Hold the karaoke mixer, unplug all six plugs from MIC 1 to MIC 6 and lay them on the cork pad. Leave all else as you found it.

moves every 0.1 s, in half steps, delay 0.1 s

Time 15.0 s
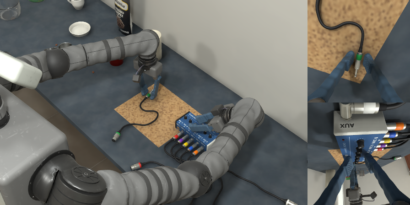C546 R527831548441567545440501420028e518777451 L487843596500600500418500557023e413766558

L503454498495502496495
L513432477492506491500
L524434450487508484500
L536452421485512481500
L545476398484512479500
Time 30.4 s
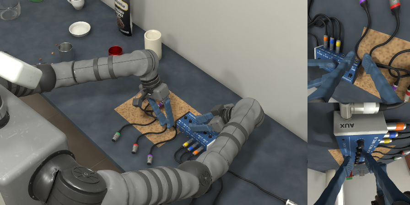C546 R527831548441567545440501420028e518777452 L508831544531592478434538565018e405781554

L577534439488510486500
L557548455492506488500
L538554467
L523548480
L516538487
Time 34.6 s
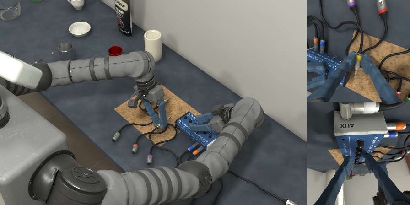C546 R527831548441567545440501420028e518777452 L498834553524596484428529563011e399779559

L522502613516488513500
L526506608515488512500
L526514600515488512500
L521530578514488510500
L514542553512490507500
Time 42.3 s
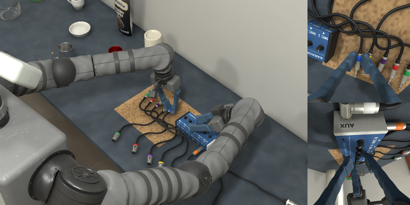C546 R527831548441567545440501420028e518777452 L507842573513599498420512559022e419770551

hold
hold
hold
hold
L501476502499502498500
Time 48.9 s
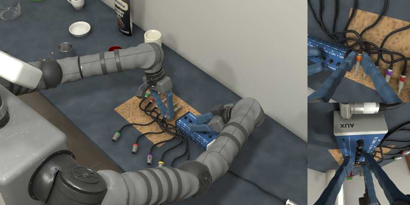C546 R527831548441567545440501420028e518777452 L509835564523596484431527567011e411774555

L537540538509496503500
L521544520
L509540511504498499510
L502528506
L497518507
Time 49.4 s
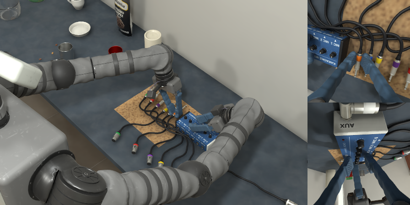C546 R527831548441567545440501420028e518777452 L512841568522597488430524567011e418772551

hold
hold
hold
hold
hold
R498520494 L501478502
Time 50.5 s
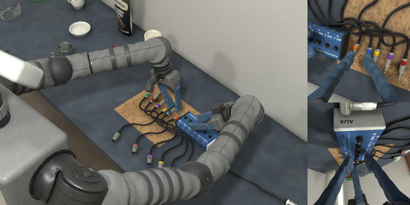C546 R528826548442569544440500420028e520776449 L509830572523597489430524567022e412769557

R562420444 L416432576
R570426436 L414438579
R569434434 L419444573
R565444439 L428450565
R555454449 L440458554
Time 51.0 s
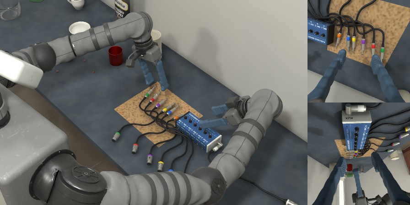C546 R540811536442569544440501420060e528770440 L492816587523597489430524567061e398765567

R544462458 L452464544
R527476472 L468478528
hold
hold
hold
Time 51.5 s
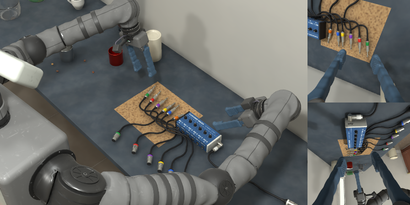C546 R547805529442568544440500420060e531767437 L484810594523597489430524567061e393763570

hold
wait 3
L500498500
L499498498
hold
hold
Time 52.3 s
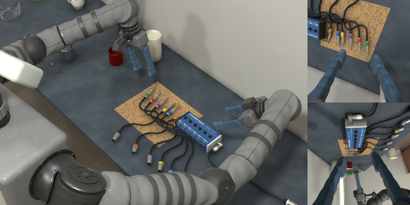C546 R547805529442568544440500420060e531767438 L484810594523597489430524567061e393763570

hold
hold
hold
hold
hold
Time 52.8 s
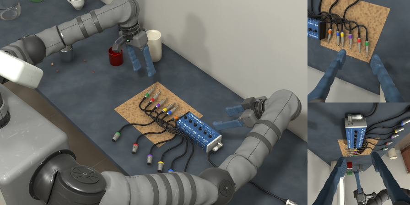C546 R547805529442568544440500420060e531767438 L484810594523597489430524567061e393763570

hold
hold
hold
hold
hold
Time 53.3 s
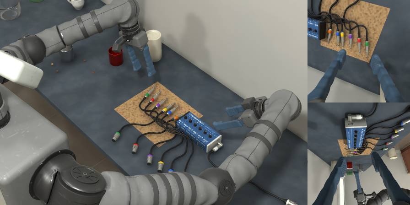C546 R547805529442568544440500420060e531767438 L484810594523597489430524567061e393763570

done
